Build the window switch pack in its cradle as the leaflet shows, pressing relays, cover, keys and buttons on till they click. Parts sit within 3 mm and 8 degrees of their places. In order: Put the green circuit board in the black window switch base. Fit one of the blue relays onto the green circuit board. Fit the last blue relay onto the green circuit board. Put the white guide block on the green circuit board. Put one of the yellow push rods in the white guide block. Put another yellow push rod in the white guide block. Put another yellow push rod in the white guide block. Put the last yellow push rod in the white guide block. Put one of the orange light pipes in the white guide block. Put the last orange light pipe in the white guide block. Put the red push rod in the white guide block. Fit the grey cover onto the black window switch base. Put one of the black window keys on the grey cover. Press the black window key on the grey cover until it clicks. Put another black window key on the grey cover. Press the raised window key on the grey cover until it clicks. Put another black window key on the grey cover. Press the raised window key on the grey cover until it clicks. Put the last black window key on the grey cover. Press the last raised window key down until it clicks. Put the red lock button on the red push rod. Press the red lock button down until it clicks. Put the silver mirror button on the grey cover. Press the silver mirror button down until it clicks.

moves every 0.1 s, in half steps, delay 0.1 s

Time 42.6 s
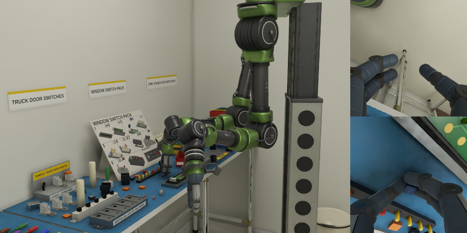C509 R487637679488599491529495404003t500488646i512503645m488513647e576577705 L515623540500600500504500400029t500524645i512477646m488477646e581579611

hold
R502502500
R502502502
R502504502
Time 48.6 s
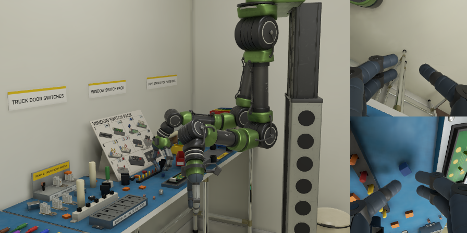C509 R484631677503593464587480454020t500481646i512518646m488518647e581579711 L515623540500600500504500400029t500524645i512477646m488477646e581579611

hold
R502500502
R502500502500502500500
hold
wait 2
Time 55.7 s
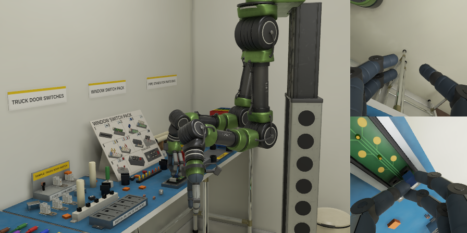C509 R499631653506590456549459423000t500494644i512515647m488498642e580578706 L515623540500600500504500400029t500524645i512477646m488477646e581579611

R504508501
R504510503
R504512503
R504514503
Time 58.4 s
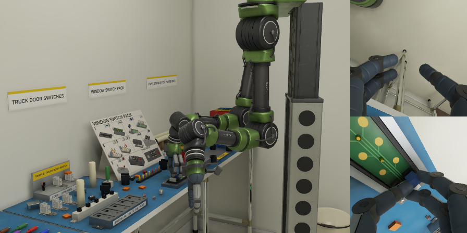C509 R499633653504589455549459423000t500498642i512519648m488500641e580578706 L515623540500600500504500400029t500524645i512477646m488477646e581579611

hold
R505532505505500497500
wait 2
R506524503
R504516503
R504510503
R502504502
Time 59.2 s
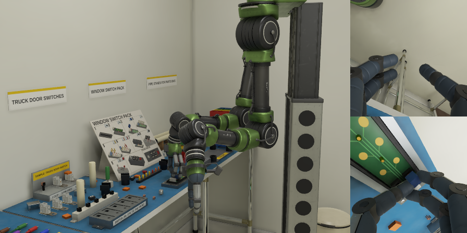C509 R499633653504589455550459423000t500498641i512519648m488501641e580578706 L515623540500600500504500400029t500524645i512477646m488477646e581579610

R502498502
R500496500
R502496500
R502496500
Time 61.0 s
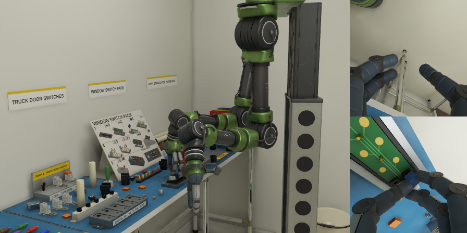C509 R499630653506590457549460423000t500497642i512518648m488500642e580578706 L515623540500600500504500400029t500524645i512477646m488477646e581579611

R507504497503518509500
R504504501
hold
R502506502500502500500
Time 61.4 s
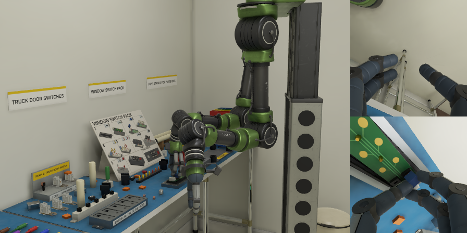C509 R499631653498591458543462418000t500497642i512518648m488500642e582578706 L515623540500600500504500400029t500524645i512477646m488477646e581579611

R502508502
R504510503
R504514503
R504516503
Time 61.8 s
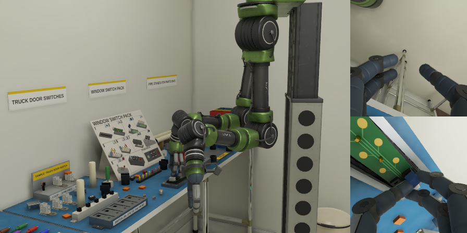C509 R499631653498590457543462418000t500497642i512518648m488500642e582578706 L515623540500600500504500400029t500524645i512477646m488477646e581579611

R504518503
R504520503
R504522503
R504522503
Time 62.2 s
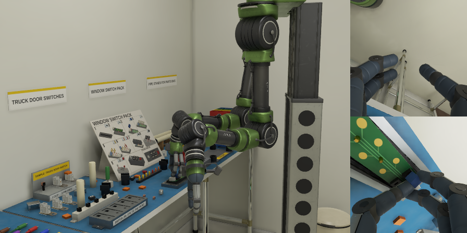C509 R499632653497590457543462418000t500498641i512519648m488500642e582578706 L515623540500600500504500400029t500524645i512477646m488477646e581579611

R503524505
R503526505t500519489i500469486
R503530505
hold
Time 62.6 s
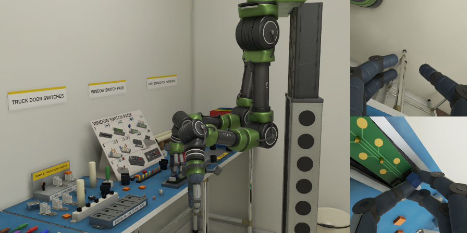C509 R499632653497590457543462418000t500499640i512520648m488500642e582578707 L515623540500600500504500400029t500524645i512477646m488477646e581579611

R504530503
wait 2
R504522503
R504516501
R504510501
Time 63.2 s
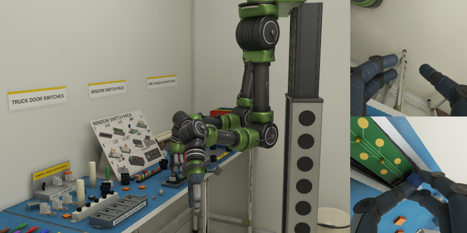C509 R499632653497590456543462418000t500500640i512520649m488500641e582578707 L515623540500600500504500400029t500524645i512477646m488477646e581579611

R502504500
R502500500
R502496500
R502494500
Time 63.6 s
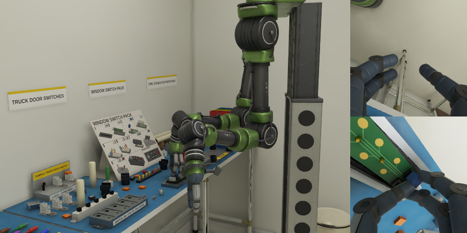C509 R499632653498590457542462418000t500499641i512520649m488500642e582579706 L515623540500600500504500400029t500524645i512477646m488477646e581579610

R502492500
R500488500
R500486500
hold
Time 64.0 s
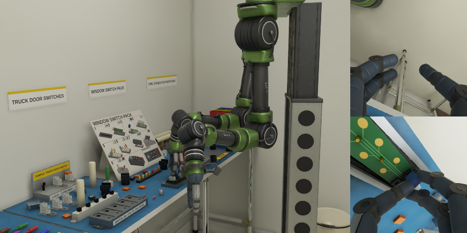C509 R499630653498591458542463418000t500499642i512519649m488499642e582578706 L514623540500600500504500400029t500524645i512477646m488477646e581579610

R502496502
hold
Rt500520487i500470487
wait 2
R502502502498498498500
R501506504496494497500
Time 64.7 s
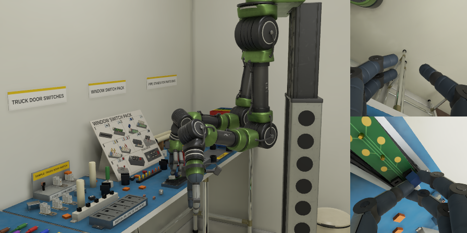C509 R499630653498591458542463418000t500499642i512520649m488499642e582578706 L515623540500600500504500400029t500524645i512477646m488477646e581579611

R501508504
R502510502
hold
R502508502
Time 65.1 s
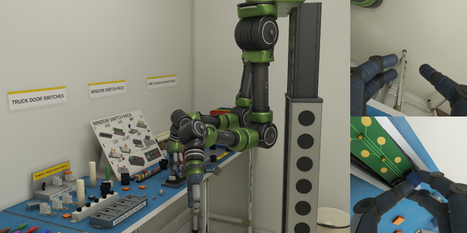C509 R499631653500590456544461419000t500499641i512520649m488499642e581578706 L515623540500600500504500400029t500524645i512477646m488477646e581579611

hold
R504512503
R504514501
R504516503500500498500
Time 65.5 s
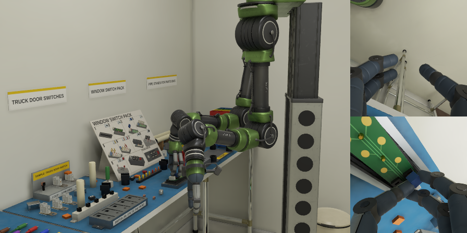C509 R499631653500590456544461419000t500499641i512520649m488500642e581578706 L515623540500600500504500400029t500524645i512477646m488477646e581579610

R504520503
R504522503
R506524503t500518489i500468486
R506526503
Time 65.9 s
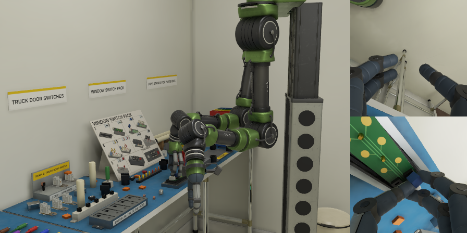C509 R499631653500589455544460420000t500500641i512520649m488500642e581578706 L515623540500600500504500400029t500524645i512477646m488477646e581579611

R506528503
R506530503
R506532503
R506534503
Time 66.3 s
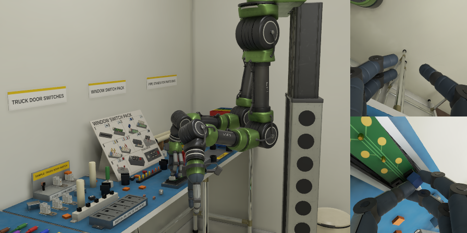C509 R499631653499589455544460420000t500500640i512521649m488500641e581578707 L515623540500600500504500400029t500524645i512477646m488477646e581579611

R506538503
R506538503
R504530503
R506528501
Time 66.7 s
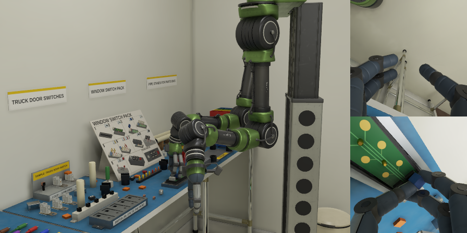C509 R499633654500589455544460420000t500503639i512522649m488498640e581578707 L515623541500600500504500400029t500524645i512477646m488477646e581579611

hold
hold
R504516501
R504512501
R504506501
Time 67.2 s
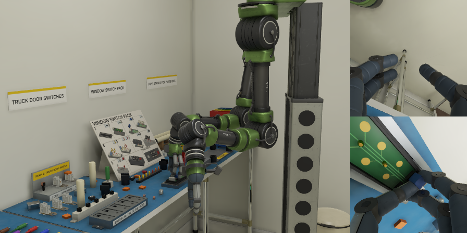C509 R499634654500589455544460420000t500503638i512522649m488498640e581578707 L515623540500600500504500400029t500524645i512477646m488477646e581579611

R504502501
R502500500
R502498500
R502498500
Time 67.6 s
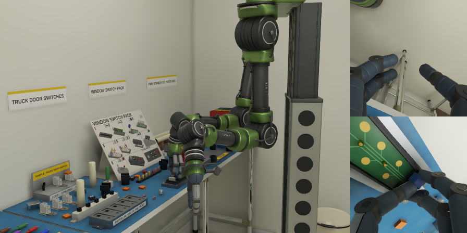C509 R499633654501590456544460420000t500502639i512522649m488498641e581578707 L515623540500600500504500400029t500524645i512477646m488477646e581579610

hold
hold
hold
hold
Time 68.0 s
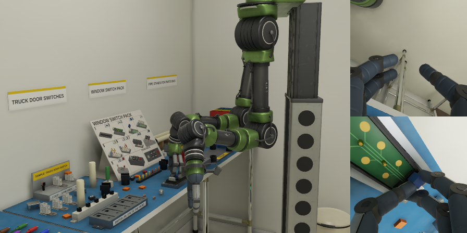C509 R499633654501590456544460419000t500502640i512521649m488497641e581578706 L515623540500600500504500400029t500524645i512477646m488477646e581579610

hold
Rt500508495i500483494m500495497
Rt500500499i500499500m500499500
Rt500499500i500501500m500501500
Rt500498500i500503499m500503500
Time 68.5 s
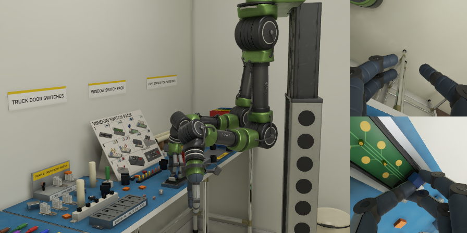C509 R499633654500590456544460419000t500500640i512522650m488498641e581578706 L515623540500600500504500400029t500524645i512477646m488477646e581579611

Rt500497500i500503499m500504500
Rt500492502m500509502
R502498500t500489504i500498498m500512504
Rt500486505i500495497m500515505
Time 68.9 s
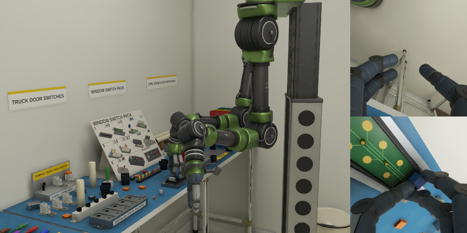C509 R499633654501590456544460419000t500499639i512526649m488499640e581578707 L515623540500600500504500400029t500524645i512477646m488477646e581579611

Rt500486505i500495498m500515506
Rt500487504i500495498m500514505
Rt500488505i500494499m500514506
R502502502t500487505i500494498m500515506
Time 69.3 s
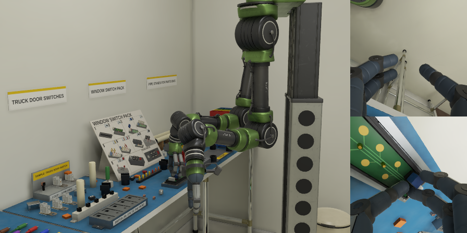C509 R499632654500590456544460419005t500492641i512523647m488506642e581578706 L515623540500600500504500400029t500524645i512477646m488477646e581579611

R504496501t500477505i500502498m500526505
R504488501t500474505i500504498m500526504
R506484501502498500500t500475504i500506500m500512501
R506488499506494501500t500478503i500502501m500498499
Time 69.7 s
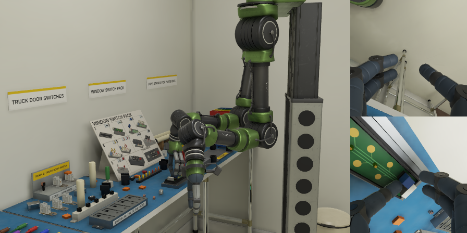C509 R499630653500590456544460419031t500479645i512524646m488529648e581578706 L515623540500600500504500400029t500524645i512477646m488477646e581579610

R509492497512486504500i500498501m500493499
R511494494515478505500t500490501
R514494490521472506500t500495500
R516492487523468508500t500503500
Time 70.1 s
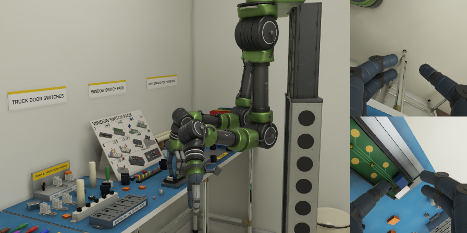C509 R500629653502593463552467421044t500463647i512523647m488524647e581578706 L515623540500600500504500400029t500524645i512477646m488477646e581579610

R517490485525466508500t500511499
R517490485525466508500t500512499
R516492487527466509500t500509499
R518492487527466509500t500505499
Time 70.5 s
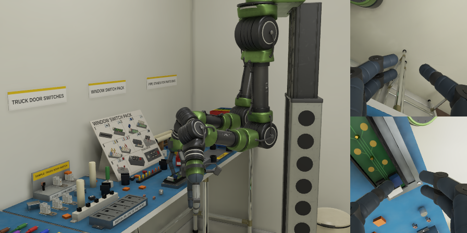C509 R502628650503597476567480429036t500471646i512523647m488524647e581578703 L515623540500600500504500400029t500524645i512477646m488477646e581579611

R518492489525466508500
R516492489523468508500
R514494490519474507500
R511496494515480505500
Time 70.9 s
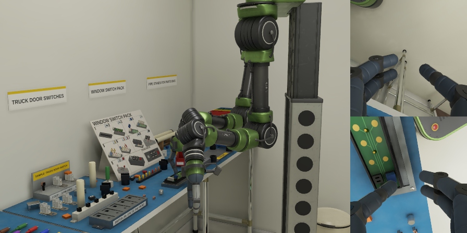C509 R505626648502600493581494442031t500475645i512523647m488524647e581578701 L515623540500600500504500400029t500524645i512477646m488477646e581579611

R507496497510488504500
hold
R502498500
hold
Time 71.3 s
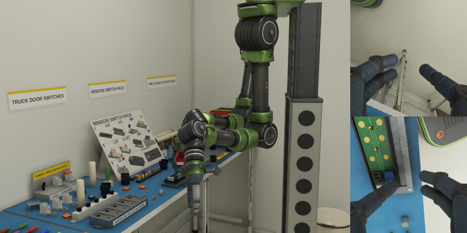C509 R506626647500600500587500450031t500475645i512523647m488524647e581578700 L515623540500600500504500400029t500524645i512477646m488477646e581579611

hold
R498494512497500495500
R490490523494498489500
R479486539489498482500
R473488550484498475500
R468500559483498471500
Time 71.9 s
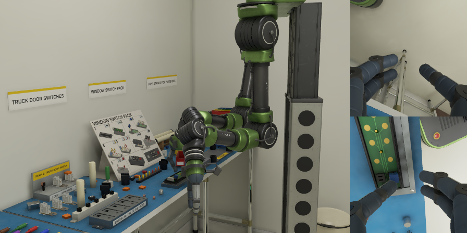C509 R505625651505600497587494451031t500475645i512523647m488524647e580578701 L515623540500600500504500400029t500524645i512477646m488477646e581579611

R467514561481496468500
R471528554485496471500
R479534541488498478500
R488538524494500487500
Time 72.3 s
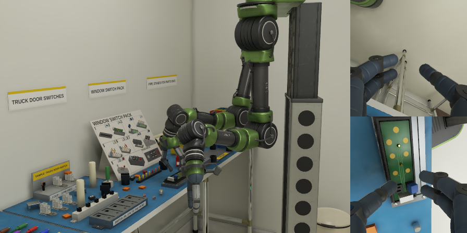C509 R499627661524596486584472454031t500475645i512523647m488524647e575577703 L514623540500600500504500400029t500524645i512477646m488477646e581579611

R496536513497500495500
R501524506
hold
R502502502
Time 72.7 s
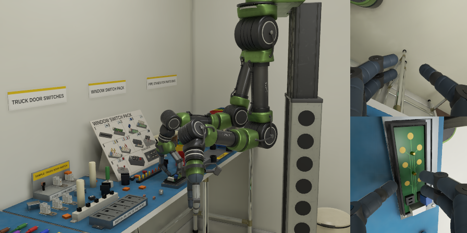C509 R497633664530594483583466456031t500475645i512523647m488524647e573576703 L515623540500600500504500400029t500524645i512477646m488477646e581579611

hold
hold
R504500501
R509500497
R511498496
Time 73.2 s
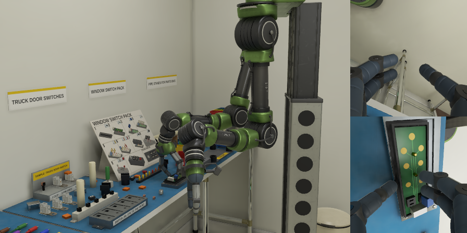C509 R498633664530594483583466455031t500475645i512523647m488524647e573576703 L515623540500600500504500400029t500524645i512477646m488477646e581579611

R511498496
R511498496
R513500496
R511500496
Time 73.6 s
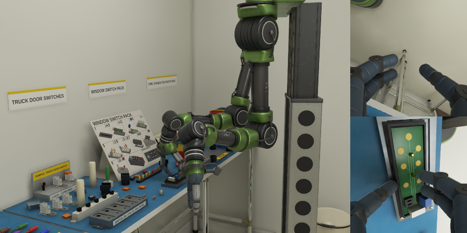C509 R499633663530594484583466455031t500475645i512523647m488524647e574577704 L515623540500600500504500400029t500524645i512477646m488477646e581579611

R511500498
R509498497
hold
R504498499
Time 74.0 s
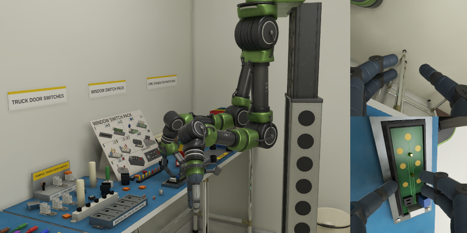C509 R501633662530594484583466455031t500475645i512523647m488524647e575577704 L515623540500600500504500400029t500524645i512477646m488477646e581579611

hold
Rt500501500
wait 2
R500488502
R500474502
R503462492503500505500
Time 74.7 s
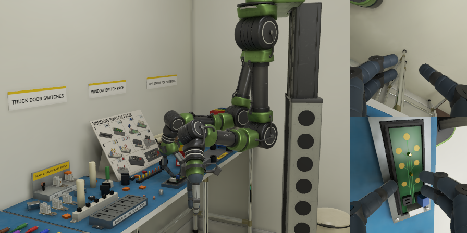C509 R501632662530594484583466455031t500476645i512523647m488524647e575577704 L515623540500600500504500400029t500524645i512477646m488477646e581579611

R511458482506500511500
R522470465513500520500
R530484454515500529500
R535496449517500533500
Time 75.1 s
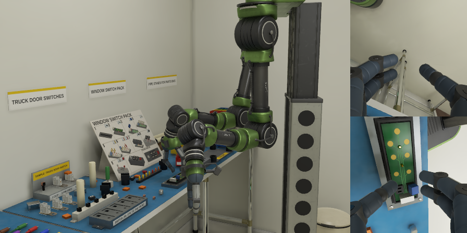C509 R502626658522597488585475454030t500476645i512523647m488524647e577577703 L515623540500600500504500400029t500524645i512477646m488477646e581579611

R533498449517498533500
R527500458514500527500
R519500471509500518500
R511500484504500511500
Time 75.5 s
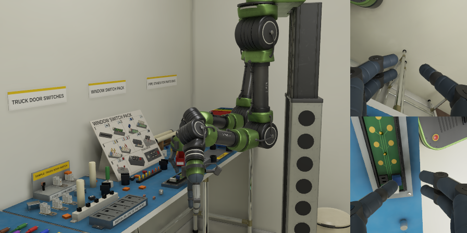C509 R507626649503600498588497453030t500476645i512523647m488524647e582578702 L515623540500600500504500400029t500524645i512477646m488477646e581579611

hold
hold
hold
R501504504500500498500
R499510504
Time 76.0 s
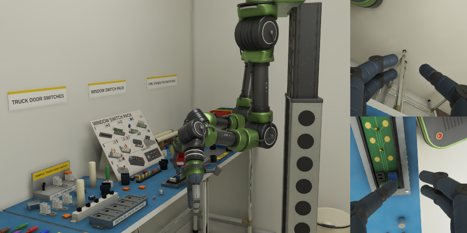C509 R508626648500600500588500453030t500476645i512523647m488524647e583578702 L514623540500600500504500400029t500524645i512477646m488477646e581579610

R499512504
R502510502
R502510502
R504512501
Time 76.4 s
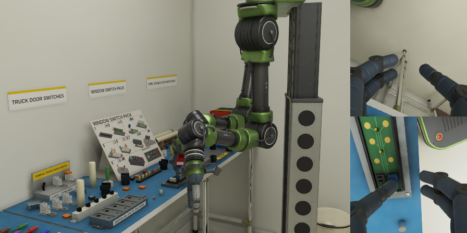C509 R507628648501600500588499453030t500476645i512523647m488524647e583578702 L514623540500600500504500400029t500524645i512477646m488477646e581579611

R506516503
R506520503t500498501
R505524505
R505526505t500494502
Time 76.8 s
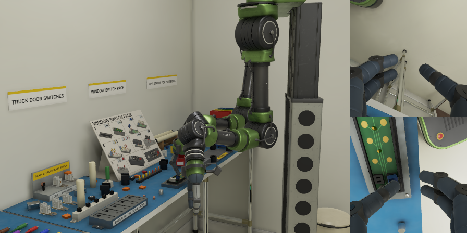C509 R508629648500600500588500453026t500480644i512523647m488524647e583578702 L515623540500600500504500400029t500524645i512477646m488477646e581579611

R503528505t500491503
R501526506t500489504
R499522508t500485505
R499522508t500483506
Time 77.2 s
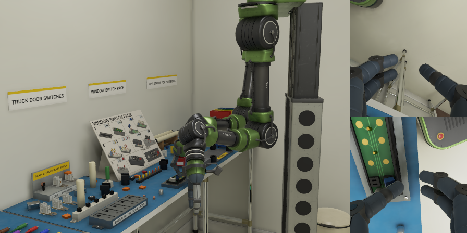C509 R508631648499600500588501453021t500485642i512523647m488524647e583578702 L515623540500600500504500400029t500524645i512477646m488477646e581579610

Rt500480506
Rt500477507
Rt500474507
Rt500472507
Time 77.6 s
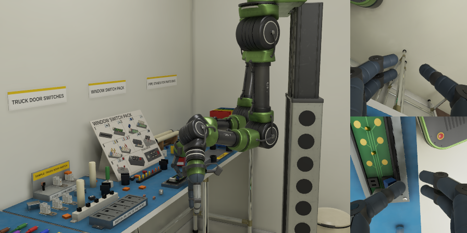C509 R508632648499600500588501453019t500487642i512523647m488524647e583578702 L515623540500600500504500400029t500524645i512477646m488477646e581579610

Rt500470507
Rt500468507
Rt500466506
Rt500465506
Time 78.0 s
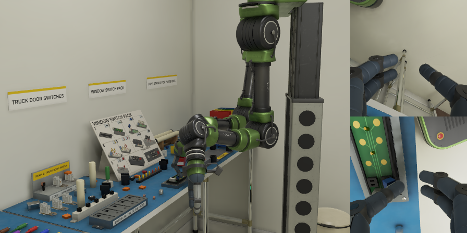C509 R509631647499600500588501453021t500486643i512523647m488524647e583578702 L515623540499600500504500400029t500524645i512477646m488477646e581579610

R494518509499500494500t500464505
R495514507496500489500t500463505
R497510508494500487500t500462504
R497508506492500485500t500462503
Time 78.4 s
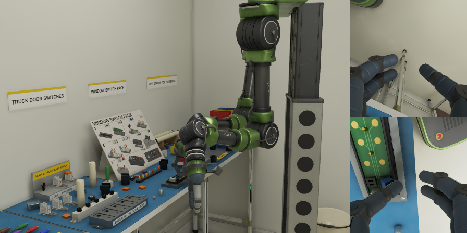C509 R509631647500600500588500453023t500483644i512523647m488524647e583578702 L515623540499600500504500400029t500524645i512477646m488477646e581579610

R497508506494500485500t500463502
R497508506494500487500t500465502
R495508505496500489500
R495506505496500489500
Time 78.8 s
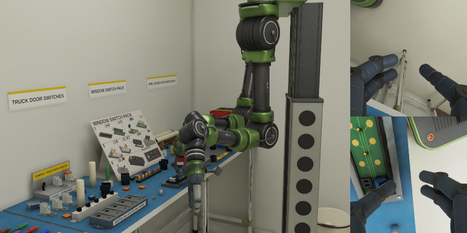C509 R510630647508600496588490453033t500473646i512523647m488524647e582578701 L515623540500600500504500400029t500524645i512477646m488477646e581579611

R495506505495500491500t500472501
R495506505495500491500t500474501
R495506505t500475501
R495506505497500493500t500477501
